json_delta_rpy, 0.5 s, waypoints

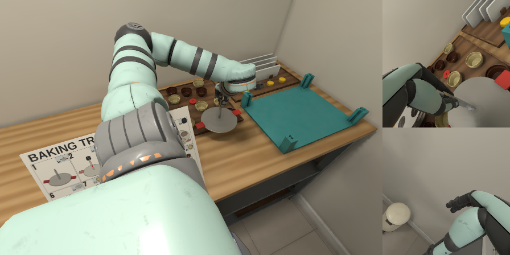R 402 -540 384, 0 0 -100, 100 0 0, 81, tips 13 -10 103, 18 89 104, 3 90 105. L 328 510 154, 0 0 -100, 0 -100 0, 0, tips 14 -32 104, 14 -46 105, 5 -37 53. Base. Head 67 48. Camera 35 74 611, 24 61 -75, 92 -39 -3

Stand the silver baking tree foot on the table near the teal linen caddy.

{"right": {"position": {"x": 0.2, "y": -1.5, "z": -0.4}, "rotation": {"roll": 0.1, "pitch": -0.1, "yaw": 0.0}}, "left": {"position": {"x": 23.7, "y": -120.1, "z": -17.8}, "rotation": {"roll": -0.3, "pitch": -0.3, "yaw": -0.1}, "thumb": {"thumb_x": 1.7, "thumb_y": -19.1, "thumb_z": -8.1}, "index": {"index_x": 4.1, "index_y": 18.8, "index_z": -8.8}, "middle": {"middle_x": 0.0, "middle_y": 0.0, "middle_z": -0.1}}, "base": {"forward": 0.1, "left": 0.0, "turn_left": 0.0}}
